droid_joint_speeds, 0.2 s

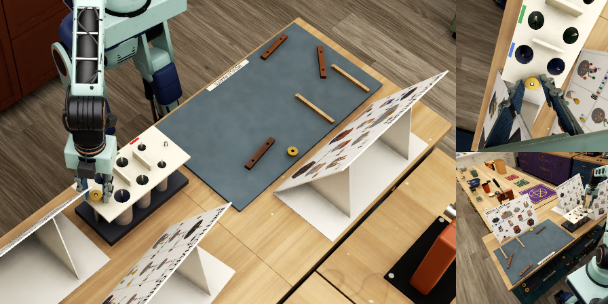R joints 45 45 9 69 -7 66 -170, 501 -389 143, 0 0 -100, 71 70 0, 36. Torso joints 406. Base. Camera 1296 -801 1539, -41 42 -81, 62 78 9

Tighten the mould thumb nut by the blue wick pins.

[0.00, 0.00, 0.00, 0.00, 0.00, 0.00, 0.00, 0.85, 0.000, 0.000, 0.000, 0.00]
